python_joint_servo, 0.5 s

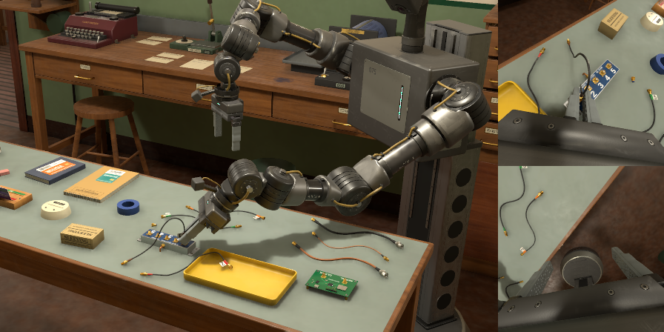R joints 116 11 -110 81 -80 27 158, 577 -123 152, 0 0 -100, 0 -100 0, 110. L joints 53 -8 11 60 -13 -73 -11, 818 163 38, 64 -25 -73, -35 -94 2, 7. Torso joints 613. Camera 1331 1506 849, -41 -82 -40, -90 45 2
right.servo_j([2.018, 0.193, -1.913, 1.410, -1.397, 0.472, 2.754])
right.gripper.move(0.110)
left.servo_j([0.930, -0.148, 0.197, 1.052, -0.234, -1.266, -0.194])
left.gripper.move(0.007)
torso.move(0.613)

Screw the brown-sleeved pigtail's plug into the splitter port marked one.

right.servo_j([2.017, 0.195, -1.913, 1.412, -1.397, 0.471, 2.753])
left.servo_j([0.909, -0.096, -0.188, 1.088, 0.154, -1.247, 0.049])
left.gripper.move(0.022)
